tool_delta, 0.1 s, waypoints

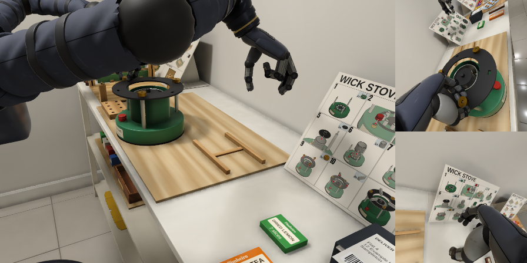R 162 218 695, 0 100 1, 99 0 -13, 56, tips 15 11 124, 24 82 125, 6 82 126, -10 40 66, -21 39 60. L -238 296 1032, 1 100 -1, -92 1 39, 18, tips 16 -31 124, 24 -63 125, 6 -64 124, -10 -42 57, -22 -41 51. Base. Camera 479, 1 43 90, 100 -2 0

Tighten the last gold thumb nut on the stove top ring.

R500500500500500501500t500500500i500500500m500500500l500500500 L499500499499502583485t499489497i499506498m500507497r500499499l500500500 B500500500
